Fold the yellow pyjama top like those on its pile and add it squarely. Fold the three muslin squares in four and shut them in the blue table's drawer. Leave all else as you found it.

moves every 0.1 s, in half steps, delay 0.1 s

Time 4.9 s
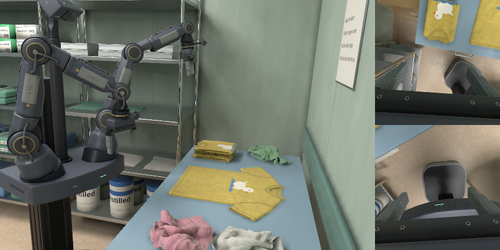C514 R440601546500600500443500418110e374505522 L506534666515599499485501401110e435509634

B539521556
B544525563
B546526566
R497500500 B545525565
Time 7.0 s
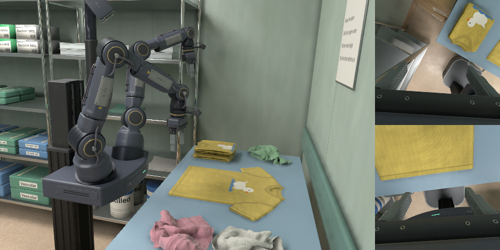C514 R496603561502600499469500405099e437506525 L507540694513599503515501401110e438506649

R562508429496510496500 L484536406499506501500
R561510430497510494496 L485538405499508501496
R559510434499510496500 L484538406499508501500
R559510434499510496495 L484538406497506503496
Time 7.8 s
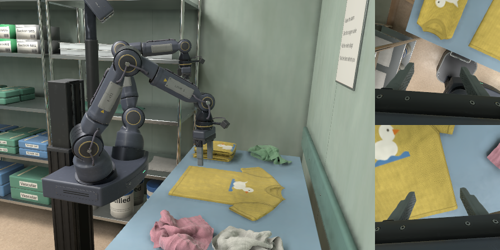C514 R523607532506600495455498411082e451513521 L502558653510600502505502400085e419507646

R547512448497510494500 L485544413499506501500
R544512451499510496495 L485544413499506501496
R541514453499510496500 L488544413497506503500
R541514453496510496496 L489546412498508504496
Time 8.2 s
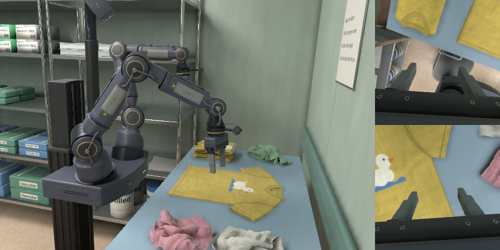C514 R534610521509599493448498415073e459518519 L500567634509600501501501400077e418508647

R540514458496510496500 L489548415499508501500
R537514460497510494496 L486550415499506501496
R534514463499510496500 L486548415499506501500
R531514466499510496495 L488548416499506501496
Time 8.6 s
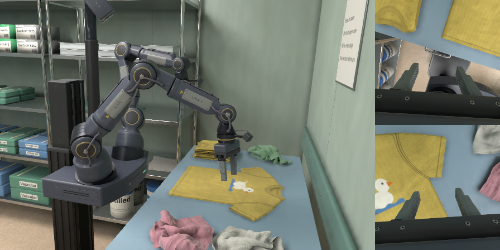C514 R544614512511599490441498419065e465523518 L498578615507600501495501400069e425507650

R531516469497510494500 L489550415499508501500
R531516471496510496496 L489550417497508503496
R526516476497510497500 L489550417498506504500
R525516477499510496497 L491552416500506503496
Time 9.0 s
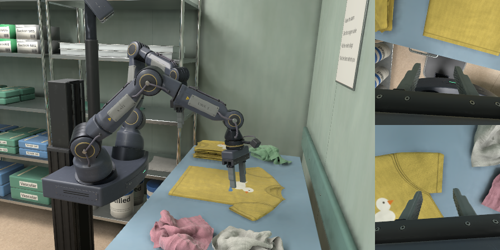C514 R551617505513598487435499424056e471529517 L496589596505600500490500400061e442507651

R522516480499508496500 L492552418499506501500
R519516482497506497497 L490552422499506501495
R518518484497504497500 L489554420499508501500e605528449
R518520484499502499497 L490558419500508500495e600534437
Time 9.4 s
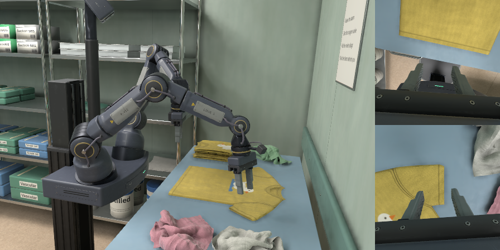C514 R556621501514598485431499428050e475534517 L495601578503600500486500401052e466511645

R518520487500502497500 L492560423500506500500
R516522488500502497497 L492560426499506501496
R515522489499504499500 L490562425499508501500
R513524491499504499500 L493564425500508500495
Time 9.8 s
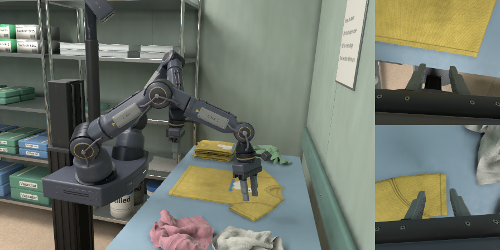C514 R561626497516597484429500429044e479539516 L493615561502600500480500402043e485518630

R509524492 L493564428500506500500
R506524492499502499496 L493562430499506501500
R504518496 L494550443499506501500
R501512499499502499500 L495536459e522536453
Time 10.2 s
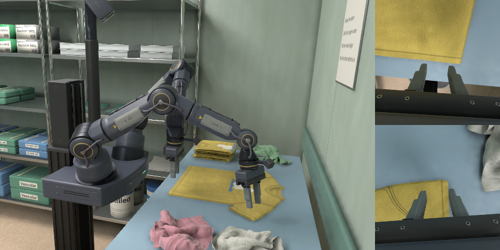C514 R564633495516597483428500431040e483545515 L492631543500600500475500403038e496529607

R499504501 L498518480500502500500e514522476
L497506494500502500497
R499498501 L499498501
hold
